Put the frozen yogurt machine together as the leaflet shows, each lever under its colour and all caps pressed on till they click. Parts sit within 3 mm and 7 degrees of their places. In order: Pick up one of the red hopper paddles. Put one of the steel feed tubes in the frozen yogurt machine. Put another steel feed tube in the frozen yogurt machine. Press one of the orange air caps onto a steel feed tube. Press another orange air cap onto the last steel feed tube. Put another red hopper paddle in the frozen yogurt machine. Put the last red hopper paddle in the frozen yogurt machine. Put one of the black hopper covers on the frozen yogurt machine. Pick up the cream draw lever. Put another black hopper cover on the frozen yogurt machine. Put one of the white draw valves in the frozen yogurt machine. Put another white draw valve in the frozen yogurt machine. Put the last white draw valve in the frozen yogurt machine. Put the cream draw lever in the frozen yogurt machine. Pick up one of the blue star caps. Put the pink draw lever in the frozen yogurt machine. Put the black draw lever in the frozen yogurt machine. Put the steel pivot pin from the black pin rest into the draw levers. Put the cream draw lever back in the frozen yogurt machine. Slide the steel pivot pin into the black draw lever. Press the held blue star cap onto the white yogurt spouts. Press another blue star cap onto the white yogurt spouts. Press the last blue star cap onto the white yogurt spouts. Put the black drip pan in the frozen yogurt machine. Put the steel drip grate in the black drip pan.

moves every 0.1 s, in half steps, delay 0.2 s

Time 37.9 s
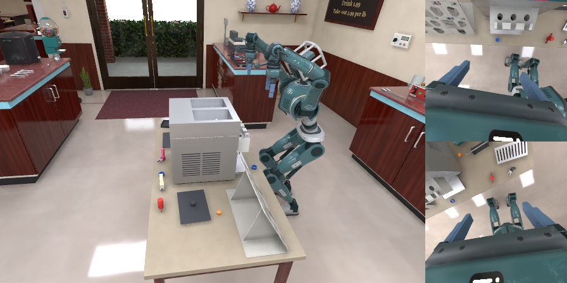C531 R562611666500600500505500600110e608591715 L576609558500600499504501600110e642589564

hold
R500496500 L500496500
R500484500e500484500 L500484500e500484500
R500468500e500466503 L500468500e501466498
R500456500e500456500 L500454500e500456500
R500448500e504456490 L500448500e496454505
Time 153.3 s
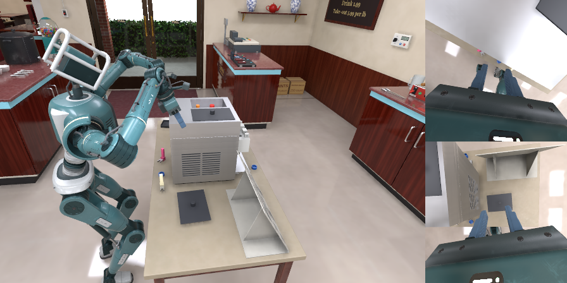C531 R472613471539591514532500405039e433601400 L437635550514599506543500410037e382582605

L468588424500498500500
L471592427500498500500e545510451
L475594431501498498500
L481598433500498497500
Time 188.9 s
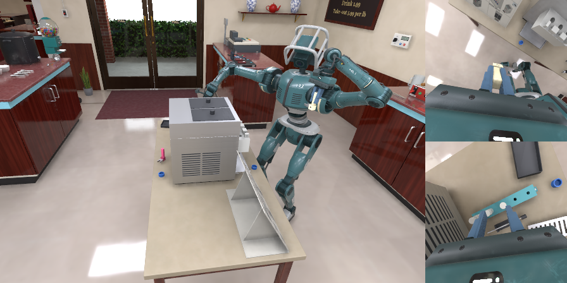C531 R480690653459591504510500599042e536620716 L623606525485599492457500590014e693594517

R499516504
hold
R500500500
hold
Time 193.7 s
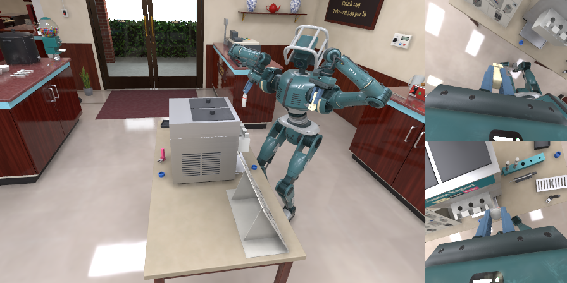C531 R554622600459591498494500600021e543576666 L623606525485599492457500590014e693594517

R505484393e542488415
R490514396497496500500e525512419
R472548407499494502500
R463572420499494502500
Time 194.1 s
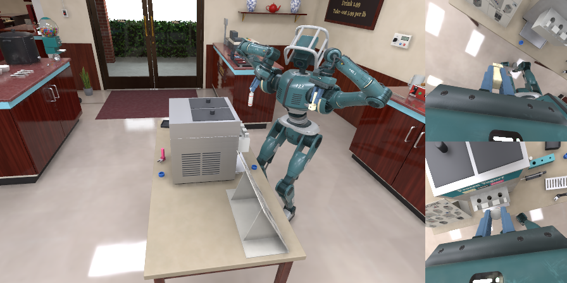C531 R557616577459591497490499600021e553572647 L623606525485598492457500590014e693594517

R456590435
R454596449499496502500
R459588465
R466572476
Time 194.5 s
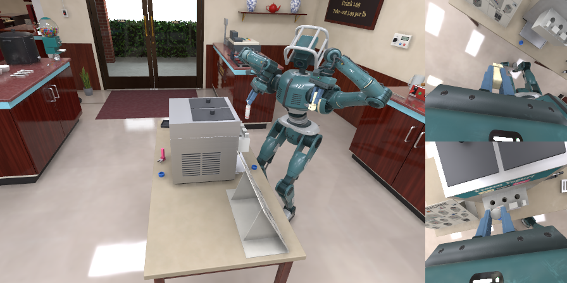C531 R551629562459591495488500599021e552580637 L623606524485599492457500590014e693594517

R476552485500498500500
R485534493
R493516496
hold
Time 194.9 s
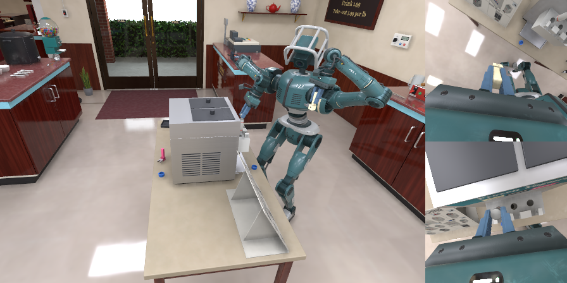C531 R544645555458591494485500599021e548590632 L623606524485599492457500590014e693594517

hold
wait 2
R502502501
R502506501
R502510501
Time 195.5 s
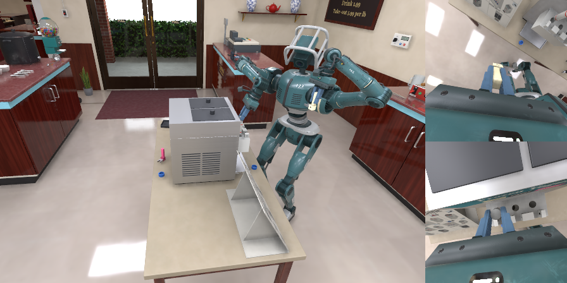C531 R543646555458591494485500599021e548590632 L623606525485599492457500590014e693594517

R502510501498500499500
R502512501
R502512501
R502512501
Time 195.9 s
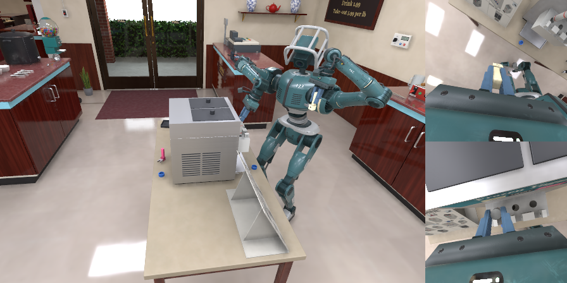C531 R543648555459591493485500599021e547591632 L623606525485599492457500590014e693594517

R500510500
R500510500
R500510500
R500510500
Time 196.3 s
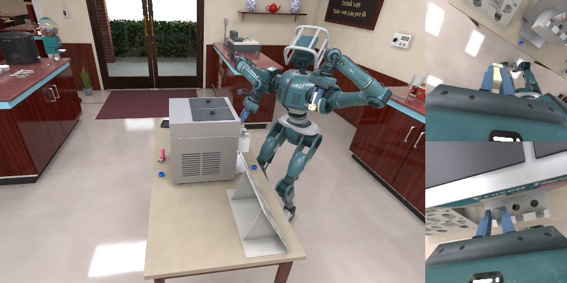C531 R543651555459591493485501599021e547592632 L623606525485599492457500590014e693594517

R500510500
R500508500
hold
hold
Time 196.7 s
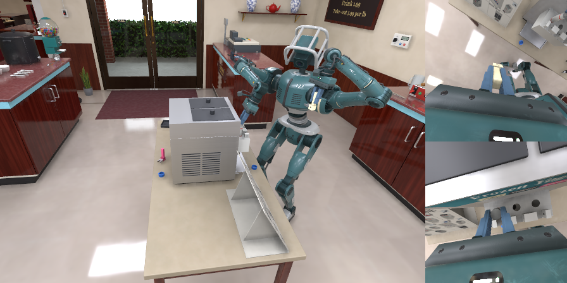C531 R544653555459591493485501599021e546593632 L623606525485599492457500590014e693594517

hold
R500514500
R500530500
R500544500
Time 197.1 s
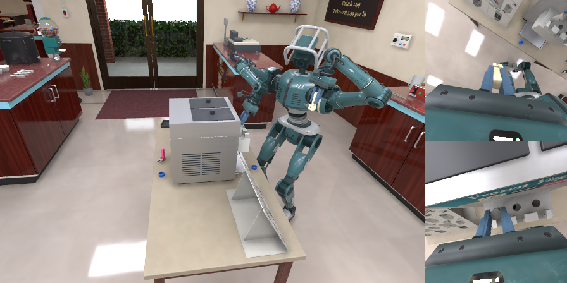C531 R544655555459591493485501599021e546594631 L623606525485599492457500590014e693594517

R500550500
R500550500
R500546500e498516493
R500534500
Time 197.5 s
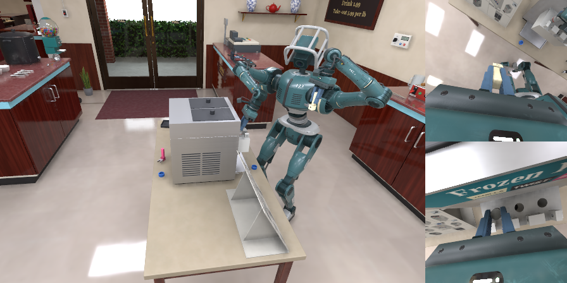C531 R544665555459591493485501599021e545599630 L623606525485599492457500590014e693594517

R500518500
R500508500
hold
hold
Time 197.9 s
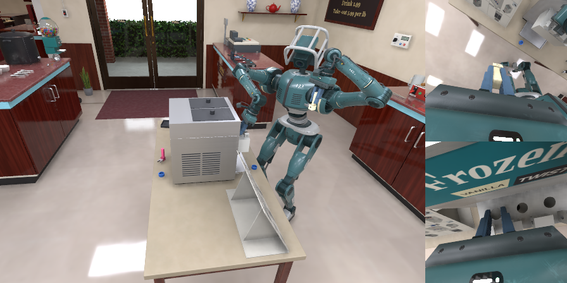C531 R544669555459591493485501599021e545600629 L623606525485598492457500590014e693594517

R500504500
R500502500500500500515
R500500500500500500512
R500500500
hold
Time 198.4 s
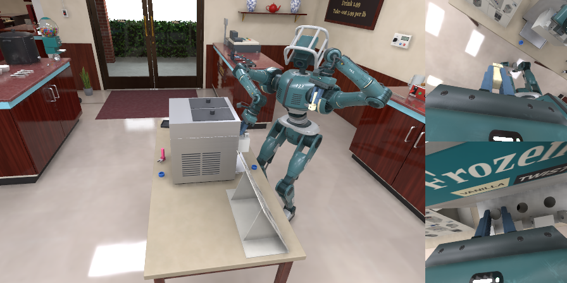C531 R544670555459591493485500599028e545600629 L623606525485599492457500590014e693594517

R500498500
R500484500
R500464503
R500438513
R499414523
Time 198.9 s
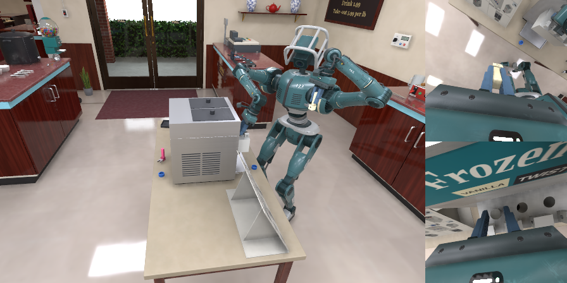C531 R544667555459591493485501599033e545598630 L623606524485599492457500590014e693594517

R497398537e498446546
R495392549501500498500e498442554
R491394559e496448563
R488400566e495454570
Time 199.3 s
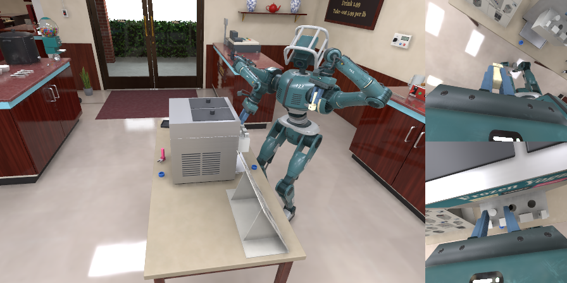C531 R543651560459591493485501599033e544591636 L623606524485599492457500590014e693594517

R484410579
R480424591500500500509
R472446603
R468468610
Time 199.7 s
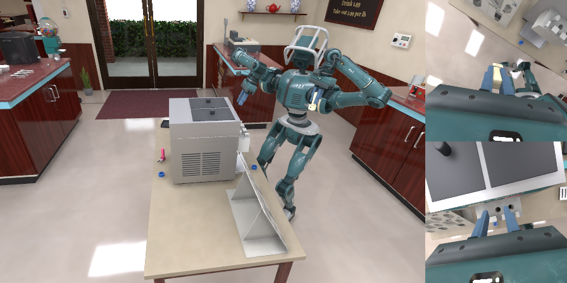C531 R541629575459591493485501599033e543581652 L623606524485599492457500590014e693594517

R463496613e481512611
R458520612e483528612
R457542608e484544608
R456556600e487556600
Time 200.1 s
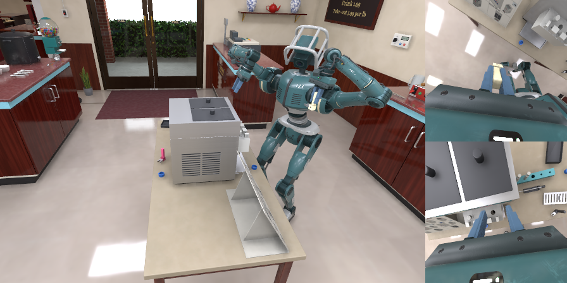C531 R532621601459591492485501599042e537583682 L623606525485599492457500590014e693594517

R456568591e493562594
R454578584e499568587
R453586576
R452590567
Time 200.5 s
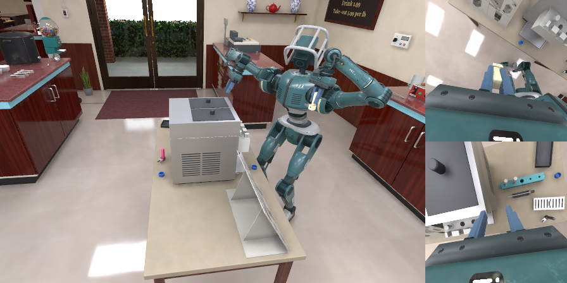C531 R522634622459591493485501599042e536596703 L623606525485599492457500590014e693594517

R452594559503500500500
R448600551
R448602539
R445602527e507532522
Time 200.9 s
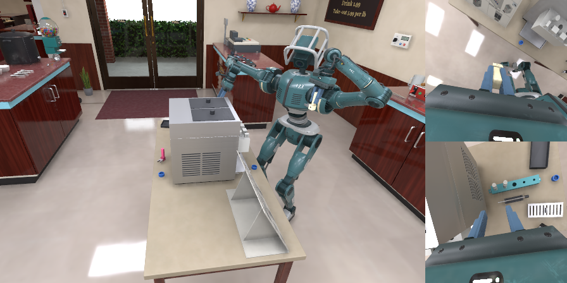C531 R511654636459591494485500599042e538611716 L623606525485599492457500590014e693594517

R441604513e496520499
R437602496e483512477
R437596475
R439582455
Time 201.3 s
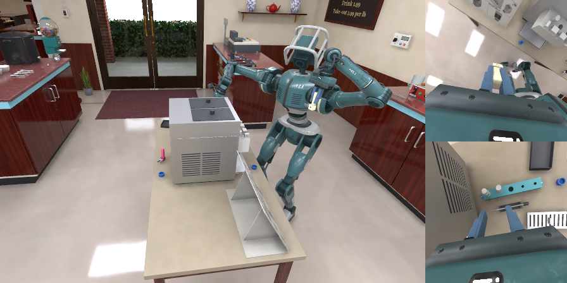C531 R499677641459591494485500599042e537617717 L623606525485598492457500590014e693594517

R448562444
R459542443
R471522454
R483510467
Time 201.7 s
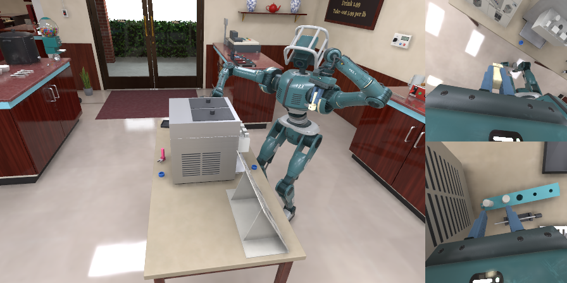C531 R487694632459591494485499599042e529618702 L623606524485599492457500590014e693594517

R493504481
hold
hold
hold
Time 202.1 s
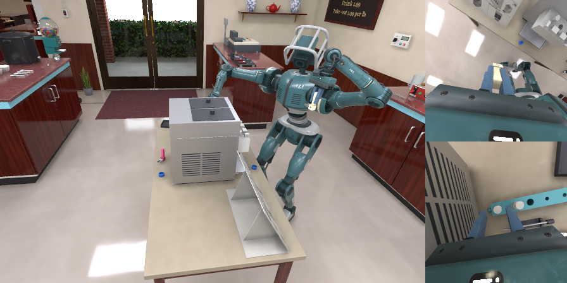C531 R484697626459591494485500599042e528619697 L623606525485599492457500590014e693594517

hold
R494516500e498498493
R490534502499500502500
R493544502
R497546500
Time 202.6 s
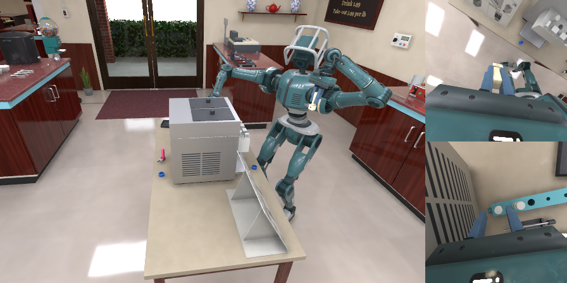C531 R483698626459591493485500599042e528618696 L623606525485599492457500590014e693594517

R498538499
R500530500
R500516500
R500504500
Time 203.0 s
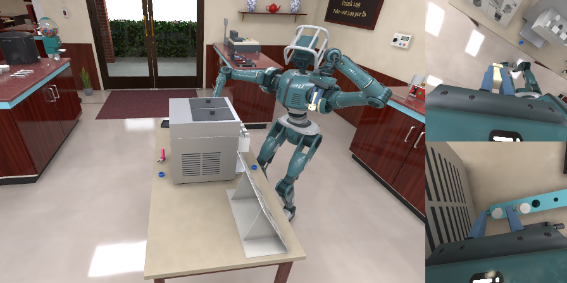C531 R482708626458591493485501599042e527623693 L623606525485599492457500590014e693594517

hold
R500500500499502502460
R500500500500502500460
R500500500500500500462
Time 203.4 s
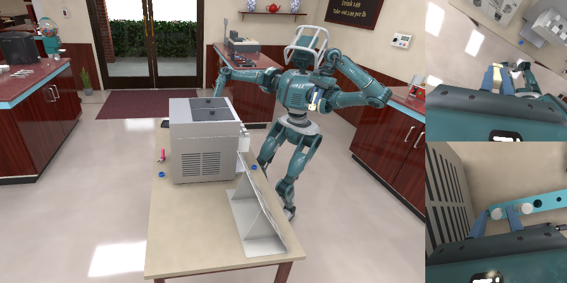C531 R482709626458590493485501599038e526623693 L623606525485599492457500590014e693594517

R500500500
hold
hold
hold
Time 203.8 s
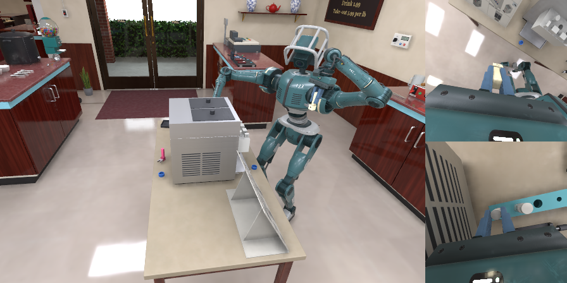C531 R482709626458590493485501599021e527623693 L623606525485599492457500590014e693594517

hold
R500484500
R502468501
R512458505
R525458511e509478526
R550452519e514478539
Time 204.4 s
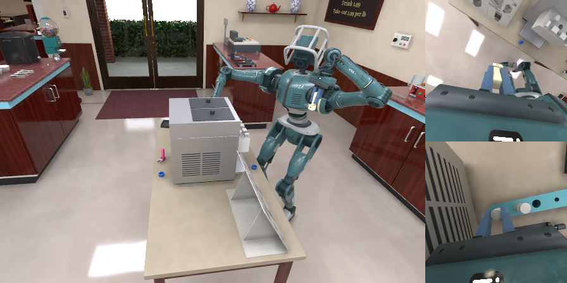C531 R483705626458590493485501599021e527621696 L623606525485599492457500590014e693594517

R573442526e521480552
R582426521
R585414512
R581404504
